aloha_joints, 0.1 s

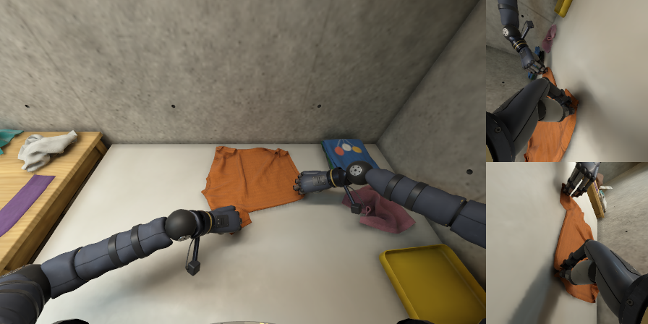R joints 49 57 -75 89 111 -39 -94, 524 -227 26, 37 9 -93, -7 99 7, 0, tips 15 39 125, 21 52 126, 6 53 127, -13 47 122, -28 49 109. L joints 23 41 -63 121 31 -47 -21, 388 41 24, 38 -2 -92, -12 99 -7, 0, tips 16 -40 125, 22 -55 127, 6 -51 127, -13 -47 122, -27 -49 109. Torso joints 719. Base. Head 0 49. Camera 128 0 648, 66 0 -75, 0 -100 0
[0.407, 0.724, -1.106, 2.117, 0.545, -0.823, -0.361, 0.00, 0.016, -0.040, 0.125, 0.022, -0.055, 0.127, 0.006, -0.051, 0.127, -0.013, -0.047, 0.122, -0.027, -0.049, 0.109, 0.861, 0.996, -1.308, 1.562, 1.930, -0.683, -1.639, 0.00, 0.015, 0.039, 0.125, 0.021, 0.052, 0.126, 0.006, 0.053, 0.127, -0.013, 0.047, 0.122, -0.028, 0.049, 0.109, 0.719, 0.000, 0.000, 0.000, -0.001, 0.850]

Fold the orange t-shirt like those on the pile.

[0.418, 0.734, -1.117, 2.124, 0.571, -0.816, -0.384, 0.00, 0.020, -0.080, 0.103, 0.019, -0.031, 0.115, 0.005, -0.037, 0.119, -0.013, -0.048, 0.121, -0.027, -0.049, 0.109, 0.843, 1.036, -1.313, 1.617, 1.908, -0.643, -1.598, 0.00, 0.020, 0.080, 0.103, 0.018, 0.028, 0.114, 0.005, 0.040, 0.120, -0.013, 0.046, 0.122, -0.028, 0.049, 0.109, 0.719, 0.000, 0.000, 0.000, 0.000, 0.850]
